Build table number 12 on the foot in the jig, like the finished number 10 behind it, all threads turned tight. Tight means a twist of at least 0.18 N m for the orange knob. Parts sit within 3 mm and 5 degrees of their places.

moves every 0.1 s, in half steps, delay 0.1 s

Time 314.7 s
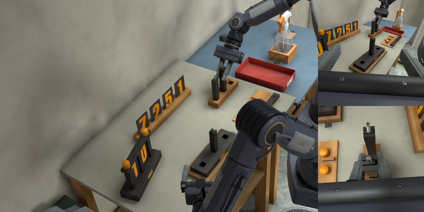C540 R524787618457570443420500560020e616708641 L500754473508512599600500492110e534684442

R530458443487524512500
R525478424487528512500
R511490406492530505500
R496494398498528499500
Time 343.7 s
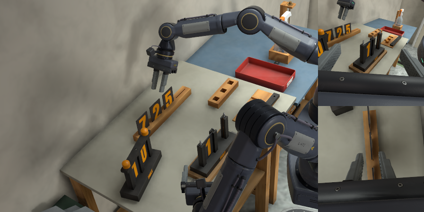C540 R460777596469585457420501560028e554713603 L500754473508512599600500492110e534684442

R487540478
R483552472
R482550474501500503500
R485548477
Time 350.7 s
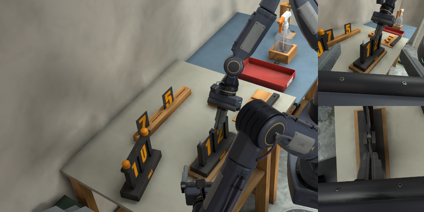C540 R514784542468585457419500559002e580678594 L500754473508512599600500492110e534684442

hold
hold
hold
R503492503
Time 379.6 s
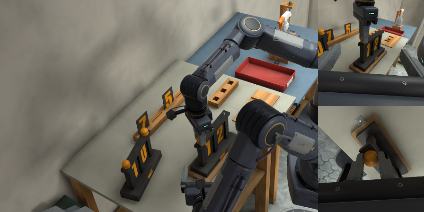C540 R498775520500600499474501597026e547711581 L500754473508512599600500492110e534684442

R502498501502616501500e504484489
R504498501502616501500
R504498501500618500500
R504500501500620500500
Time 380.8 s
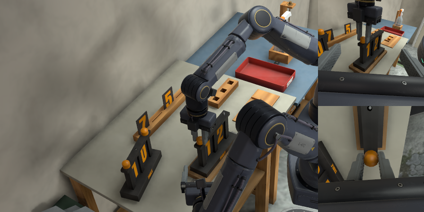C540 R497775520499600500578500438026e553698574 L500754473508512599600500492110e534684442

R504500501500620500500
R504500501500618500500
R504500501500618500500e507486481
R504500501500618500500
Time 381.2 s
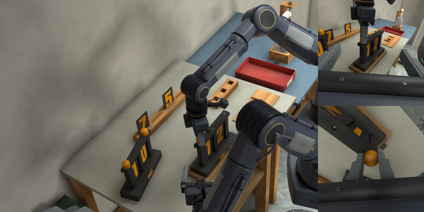C540 R497775520500600500505500400026e555695569 L500754473508512599600500492110e534684442

R504498501500618500500
R504498501500618500500
R502498501500616500500e509492478
R502500501500618500500
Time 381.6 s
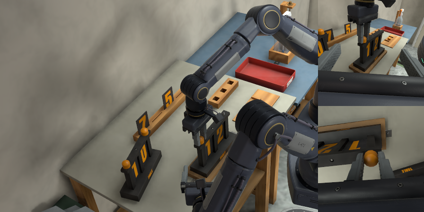C540 R497775520500600500430500429026e557691564 L500754473508512599600500492110e534684442

R504500501500620500500
R504500501500620500500
R504498501502616501500
R502498501502618501500
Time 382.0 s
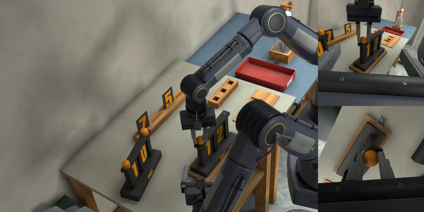C540 R497775520501600500400501505026e560689559 L500754473508512599600500492110e534684442

R504498501500620500500e508494473
R504498501500610500500
R504498501500570500500
R502498501502530501500
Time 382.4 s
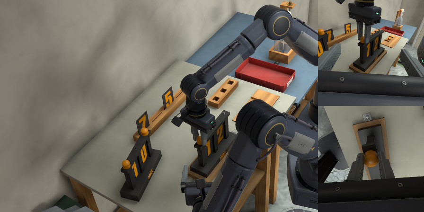C540 R497775520501600499433501574026e562687554 L500754473508512599600500492110e534684442

hold
R504498501500500500500
R503498503500498500512
hold
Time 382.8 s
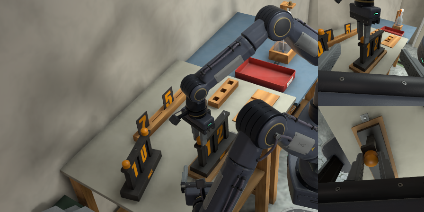C540 R497775520501600500437501578026e563687552 L500754473508512599600500492110e534684442

R504498501500500500500
hold
R502498501500492500500
R502500501500454500500
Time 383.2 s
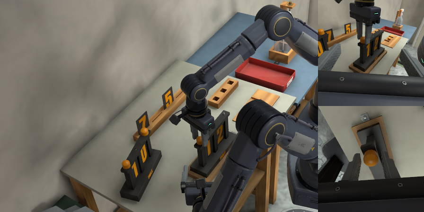C540 R498775520501600500437501578038e563687552 L500754473508512599600500492110e534684442

R502500501500412500500
R504500501499390502500
R504498501499384502500
R504498501500384500500
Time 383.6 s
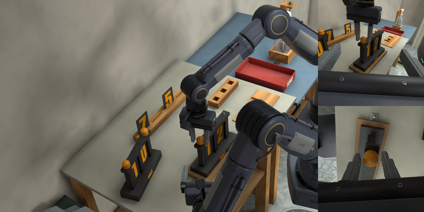C540 R498775520500600500404500527038e561688556 L500754473508512599600500492110e534684442

R502498501500386500500
R502498501498386499500
R504498501498386499500
R503498503500384500500
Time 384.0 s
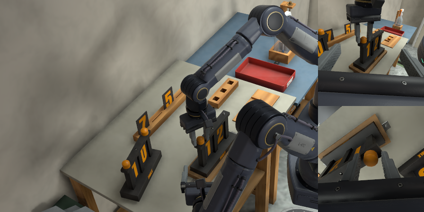C540 R497775520500600500415500448038e559690561 L500754473508512599600500492110e534684442

R502500501500386500500
R502500501500382500500e484520526
R502500501500386500500
R504498501500384500500
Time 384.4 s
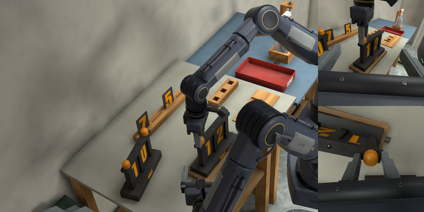C540 R497775520500600500480500402038e556692566 L500754473508512599600500492110e534684442

R504498501500384500500
R504498501500384500500
R503498499498384499500e485524522
R502500501498384499500
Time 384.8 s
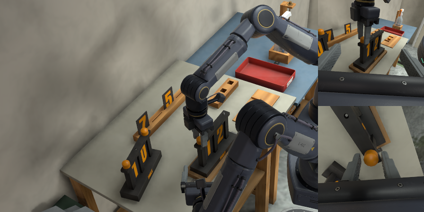C540 R497775520500600500558500419038e554696570 L500754473508512599600500492110e534684442

R502500501500384500500
R504498501500384500500
R504498501500384500500e489524517
R502498501497386501500
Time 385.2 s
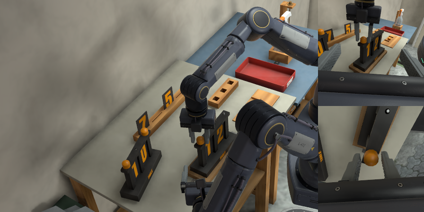C540 R497775520500600500599500488038e552700574 L500754473508512599600500492110e534684442

R504500501500386500500
R504498501500384500500
R502498501500384500500
R502498501498384499500e490526515
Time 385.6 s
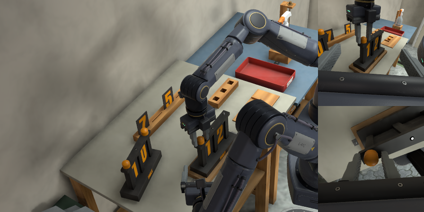C540 R497775520500600500577500564038e550704577 L500754473508512599600500492110e534684442

R504500500498384499500
R504500501499382502500
R504498501499382502500
R502498501500384500500e491524507
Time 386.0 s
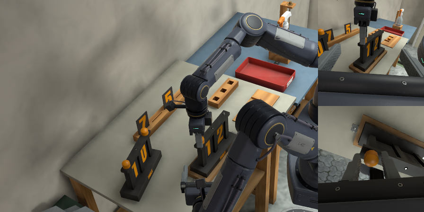C540 R497775520500600500505500600038e548708580 L500754473508512599600500492110e534684442

R502498501500390500500
R502500501500418500500
R504498501500450500500
R504498501500478500500
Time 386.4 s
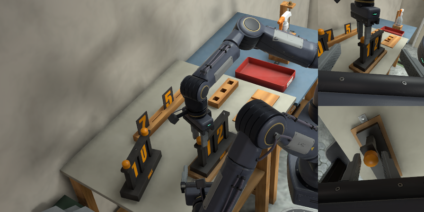C540 R497775520501600500442500581038e546712581 L500754473508512599600500492110e534684442

hold
hold
R502498501500500500482
hold
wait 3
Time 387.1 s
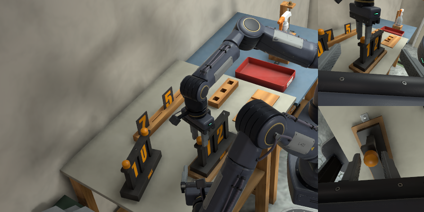C540 R497775520501600500437500578038e546712581 L500754473508512599600500492110e534684442

hold
R504498501499508502500
R504498501499546502500
R502498501500590500490e505492498
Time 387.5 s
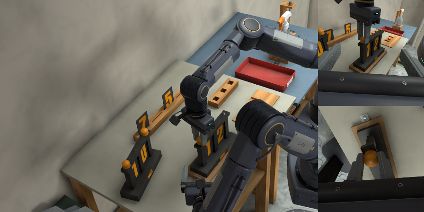C540 R497775520500600500439500579026e546712581 L500754473508512599600500492110e534684442

R502498501500612500500
R502498501500616500500
R504498501500618500500
R504498501500618500500e505484491
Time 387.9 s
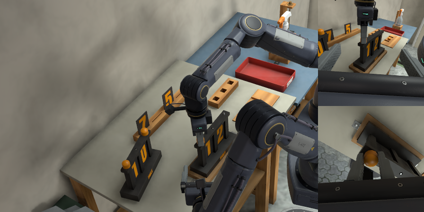C540 R497775520501600500505500600026e548709580 L500754473508512599600500492110e534684442

R504498501502618501500
R502498501502616501500
R502498501500616500500
R504498501500620500500e507484488
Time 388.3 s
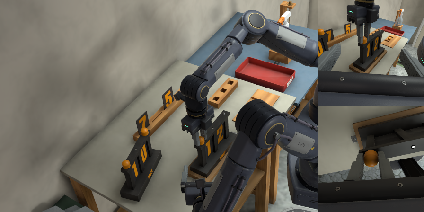C540 R497775520500600500577500564026e549705578 L500754473508512599600500492110e534684442

R504498501502618501500
R504500501500618500500
R502500501500618500500
R502498501500618500500
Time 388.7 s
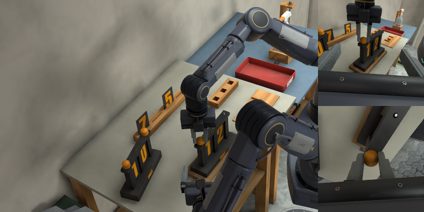C540 R497775520500600500599500485026e551700575 L500754473508512599600500492110e534684442

R502498501501618498500e507486481
R504498501500618500500
R504500501500618500500
R504500501500618500500
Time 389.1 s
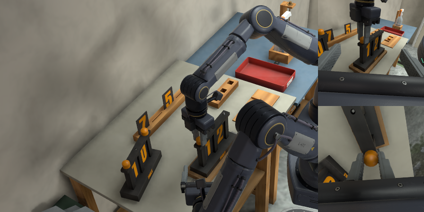C540 R497775520500600500555500416026e554696571 L500754473508512599600500492110e534684442

R504498501501620498500e507488477
R504498501500616500500
R504498501500620500500
R502498501500616500500
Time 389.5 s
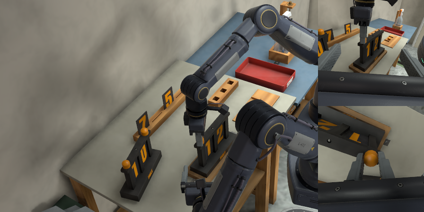C540 R497775520500600500474500404026e556693567 L500754473508512599600500492110e534684442

R502498501500616500500
R502498501500616500500e509492478
R504500501500616500500
R504500501500620500500
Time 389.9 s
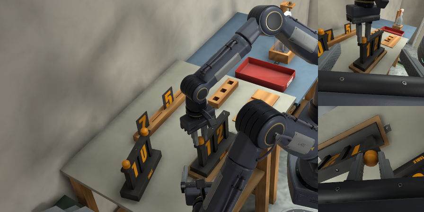C540 R497775520500600500411500454026e559690561 L500754473508512599600500492110e534684442

R504498501500618500500
R504498501502616501500
R504498501502616501500
R504498501500610500500
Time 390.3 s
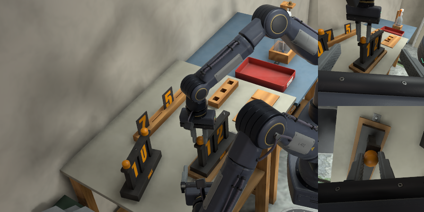C540 R497775520500600500407500536026e561687555 L500754473508512599600500492110e534684442

R504498501500572500500
R502498501500530500500
hold
hold
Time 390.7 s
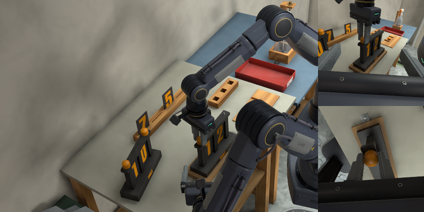C540 R497775520500600500437500578026e563686551 L500754473508512599600500492110e534684442

R504498501500500500512
hold
hold
hold
hold
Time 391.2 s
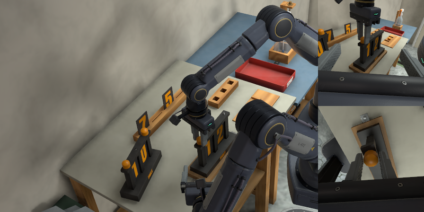C540 R497775520500600500437500578037e563686551 L500754473508512599600500492110e534684442

hold
R502500501500492500500
R502500501500454500500
R504498501500412500500
R503498503500390500500
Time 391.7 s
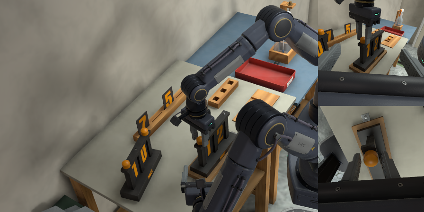C540 R497776520500600500428500569038e563687552 L500754473508512599600500492110e534684442

R503498503500384500500
R502498501498384499500
R503498499498386499500
R502500501500384500500e483516532
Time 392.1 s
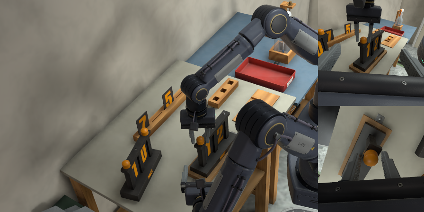C540 R497775520500600500400500497038e560688557 L500754473508512599600500492110e534684442

R504500501500384500500
R504500501500384500500
R504498501498384499500
R502498501498384499500
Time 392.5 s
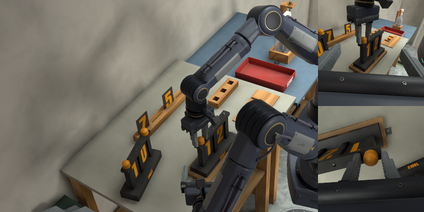C540 R497776520500600500434501425038e558691563 L500754473508512599600500492110e534684442

R501498503500384500500
R504498501499384502500
R504498501500386500500
R502498501500384500500e484524524
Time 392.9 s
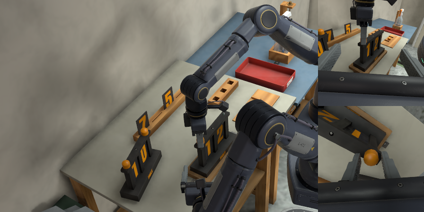C540 R497775520500600500511500401038e555693568 L500754473508512599600500492110e534684442

R502500501500382500500
R502500501498384499500
R504498500500384500500
R504498501500386500500
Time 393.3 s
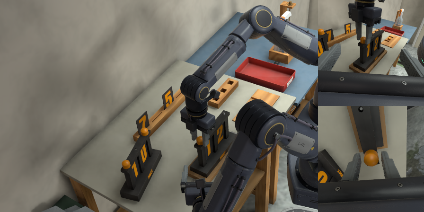C540 R497776520500600500581500441038e553698572 L500754473508512599600500492110e534684442

R504500501500386500500
R502500501498384499500e487528518
R502498501498386499500
R504498501500384500500
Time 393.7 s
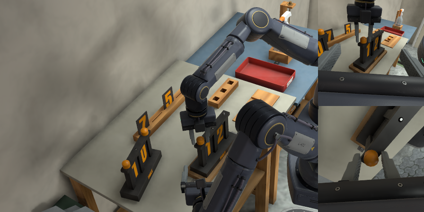C540 R497776520500600500598500519038e551702576 L500754473508512599600500492110e534684442

R504498501499386502500
R504498501499384502500
R502498501500386500500e489526511
R502498501500384500500
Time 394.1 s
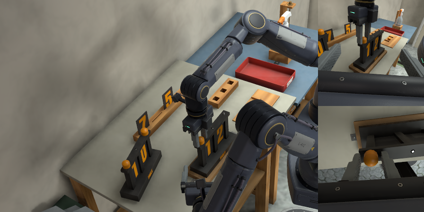C540 R498775520500600500553500585038e549705578 L500754473508512599600500492110e534684442

R502500501500382500500
R504500501498386499500
R504498501498390499500e491522507
R502498501500418500500
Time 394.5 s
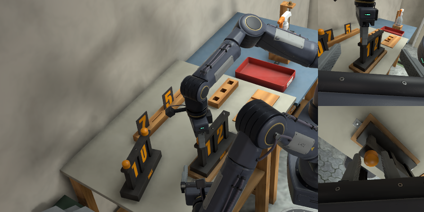C540 R498776520501600500474500597038e547710580 L500754473508512599600500492110e534684442

R502498501500452500500
R503498499499480502500
R504498501499494502500
hold
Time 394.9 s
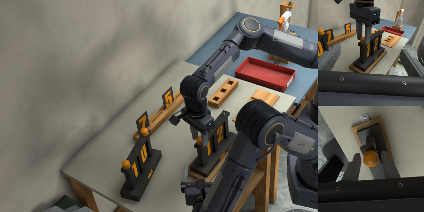C540 R497776520501600500438500578038e546712581 L500754473508512599600500492110e534684442

R504498501500500500463
hold
R502498501
hold
hold
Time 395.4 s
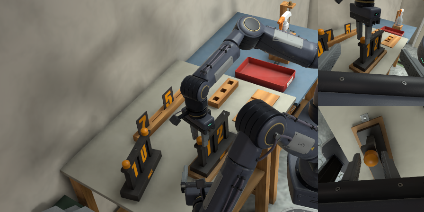C540 R497775520500600500437500578035e546712581 L500754473508512599600500492110e534684442

hold
R504500501500508500500
R504500501500546500500
R504500501500586500500e502492494
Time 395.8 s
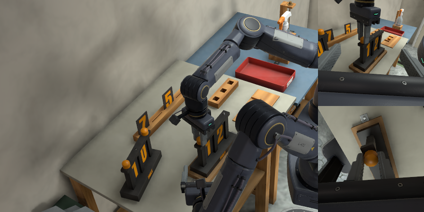C540 R497775520500600500441500581026e546712581 L500754473508512599600500492110e534684442

R504500501500610500500
R502500501500614500500
R502500501500614500500
R504500501500614500500e505486491
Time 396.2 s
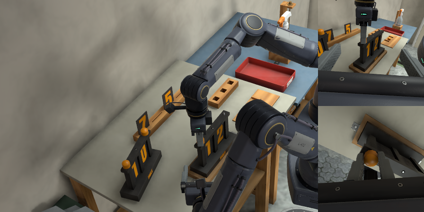C540 R497775520500600500514500599026e548708580 L500754473508512599600500492110e534684442

R504500501500614500500
R504500501500616500500
R502500501500616500500
R502500501500614500500
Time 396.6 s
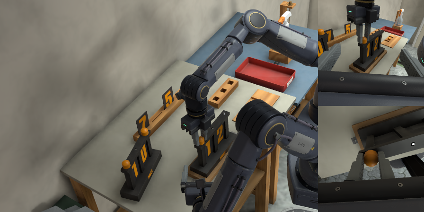C540 R497775520500600499581500558026e550704578 L500754473508512599600500492110e534684442

R502500501500616500500e506486485
R502500501500614500500
R502500501500616500500
R504500501500616500500
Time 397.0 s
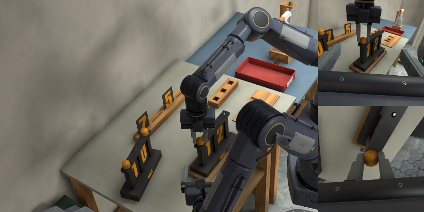C540 R497776520500600500598500481026e551701575 L500754473508512599600500492110e534684442

R504500501502614501500
R502500501500616500500e506486483
R502500501500616500500
R502500501500614500500
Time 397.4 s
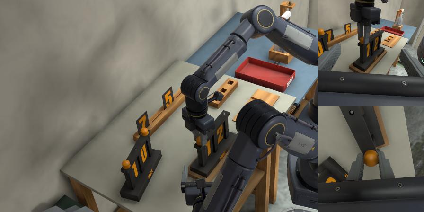C540 R497776520500600500552500415026e554696571 L500754473508512599600500492110e534684442

R504500501500614500500
R504500501500614500500
R504500501500614500500e508490479
R502500501500614500500
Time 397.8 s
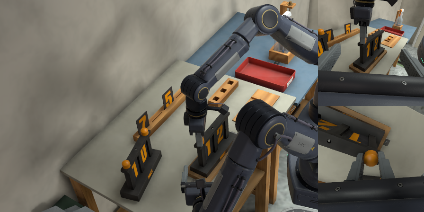C540 R497776520500600500474500403026e556692566 L500754473508512599600500492110e534684442

R502500501500614500500
R504500501500614500500
R504500501500616500500
R504500501500614500500
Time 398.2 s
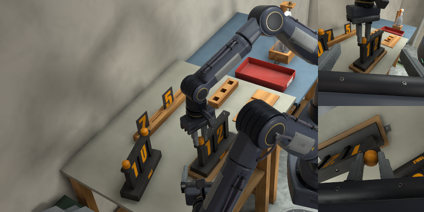C540 R497776520500600500412500452026e559690561 L500754473508512599600500492110e534684442

R502500501500616500500e506494474
R502500501500616500500
R504500501500616500500
R504500501500612500500
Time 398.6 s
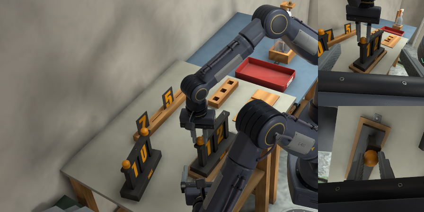C540 R497776520500600500405500531026e561688556 L500754473508512599600500492110e534684442

R504500501500594500500
R504500501500572500500
R504502501501560498500e511500461
R504502501501556498500e520502431
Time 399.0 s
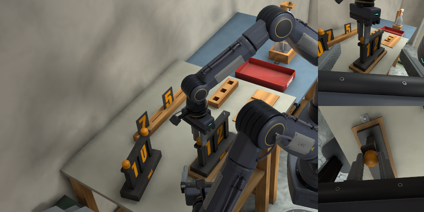C540 R497776520500600500441500581026e563686551 L500754473508512599600500492110e534684442

R504500501500538500500e518504436
R504500501502516501500
hold
hold
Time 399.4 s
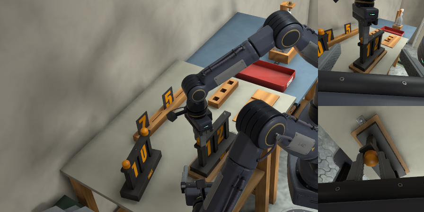C540 R497776520500600499459501591026e567686541 L500754473508512599600500492110e534684442

hold
R503500503500502500517
hold
hold
R504500501
